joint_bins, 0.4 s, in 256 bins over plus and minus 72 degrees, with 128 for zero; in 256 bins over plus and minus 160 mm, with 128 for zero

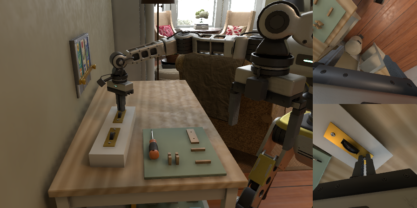R joints 94 69 -109 56 -80 78 -30, 442 -584 68, 0 0 -100, 28 -96 0, 8. L joints 104 19 -85 83 -78 101 -114, 463 51 249, 0 0 -100, 0 100 0, 110. Torso joints 336. Base. Camera 878 272 483, -54 -75 -39, -81 59 0

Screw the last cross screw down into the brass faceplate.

127 128 130 128 127 128 213 0 128 128 128 128 128 128 128 255 128 128 128 128
